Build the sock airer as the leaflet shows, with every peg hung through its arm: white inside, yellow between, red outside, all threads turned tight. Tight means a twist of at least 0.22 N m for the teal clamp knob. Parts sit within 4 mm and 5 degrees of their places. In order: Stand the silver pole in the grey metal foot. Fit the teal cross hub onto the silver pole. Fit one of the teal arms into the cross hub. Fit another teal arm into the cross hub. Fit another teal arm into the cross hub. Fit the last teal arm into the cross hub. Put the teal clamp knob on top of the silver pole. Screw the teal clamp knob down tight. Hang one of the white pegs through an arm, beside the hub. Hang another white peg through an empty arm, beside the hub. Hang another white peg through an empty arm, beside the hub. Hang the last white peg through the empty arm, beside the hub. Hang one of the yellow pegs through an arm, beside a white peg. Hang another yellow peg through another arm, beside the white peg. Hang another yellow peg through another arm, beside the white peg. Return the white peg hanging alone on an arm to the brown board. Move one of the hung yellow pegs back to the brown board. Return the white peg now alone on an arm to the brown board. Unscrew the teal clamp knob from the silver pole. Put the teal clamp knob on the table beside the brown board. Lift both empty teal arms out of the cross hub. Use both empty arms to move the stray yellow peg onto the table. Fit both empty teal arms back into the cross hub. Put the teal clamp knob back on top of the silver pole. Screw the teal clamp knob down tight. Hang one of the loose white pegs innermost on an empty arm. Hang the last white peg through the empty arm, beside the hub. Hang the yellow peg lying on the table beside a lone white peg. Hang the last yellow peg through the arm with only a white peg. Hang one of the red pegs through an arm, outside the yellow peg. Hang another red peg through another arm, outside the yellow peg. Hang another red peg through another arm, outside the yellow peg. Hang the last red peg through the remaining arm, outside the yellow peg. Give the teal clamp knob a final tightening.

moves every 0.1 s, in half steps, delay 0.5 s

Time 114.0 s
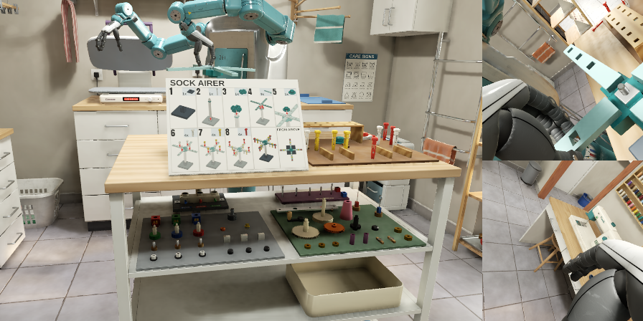C516 R335494729500600500441500419096t515488623i521606624m504606625e385492789 L461510634499600506411502454019t515470624i524435625m507436626e506454621

hold
Lt501492498i500503499m499505498
Lt501500500i500501500m500501500
Lt500501500i500499500m500499500
Lt500501500i500498500m500498500
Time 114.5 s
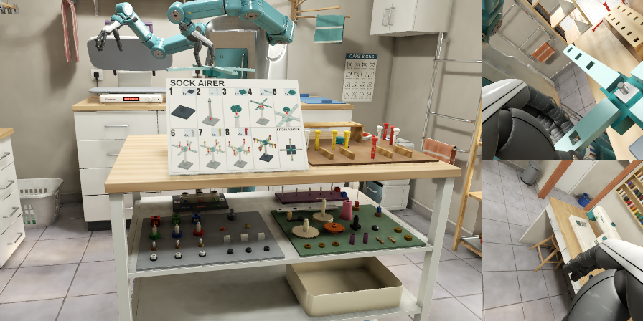C516 R335494729500600500441500419096t515488623i521606624m504606625e385492789 L461510634499600506411502454019t515470624i524435625m507436626e506454621

Lt500501500i500497500m500497500
Lt500502500i500497500m500497500
Lt500505500i500495500m500495500
Li500497500m500497499
Li500499500
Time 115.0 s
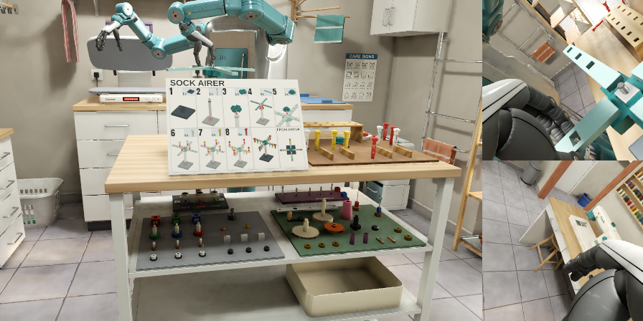C516 R335494729500600500441500419096t515488623i521606624m504606625e385492789 L461510634499600506411502454022t515472625i524434625m507435626e506454621

hold
hold
hold
hold
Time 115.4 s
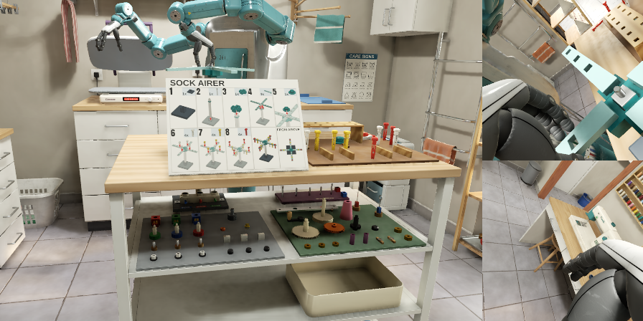C516 R335494729500600500441500419096t515488623i521606624m504606625e385492789 L461510634499600506411502454029t515475625i524430625m507430626e506454621

hold
hold
hold
hold
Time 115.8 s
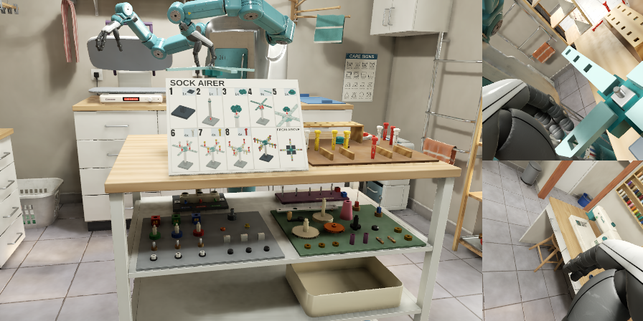C516 R335494729500600500441500419096t515488623i521606624m504606625e385492789 L461510634499600506411502454032t515477625i524430625m507430625e506454621

hold
L500488500
L502474499
L502462499
L502458499
L500466500e500478507
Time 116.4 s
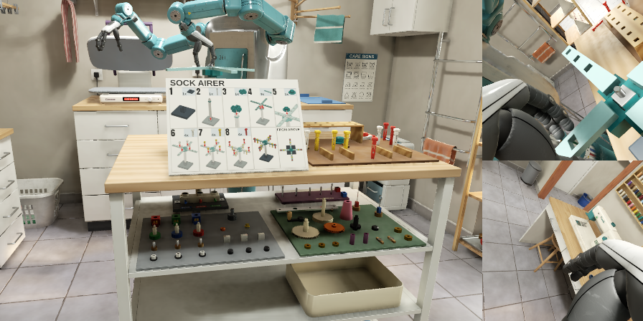C516 R335494729500600500441500419096t515488623i521606624m504606625e385492789 L461510634499600506411502454032t515477625i524430625m507430625e506454621

L500478500e498478508
L498490501e499488506
Le498500501
hold
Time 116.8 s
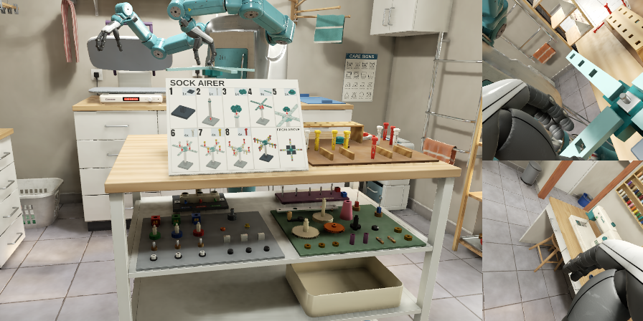C516 R335494729500600500441500419096t515488623i521606624m504606625e385492789 L461506634499600506411502454032t515477625i524430625m507430625e506452622

hold
hold
Lt500501500i500498501m500501500
Lt500508501i499489502m499508496
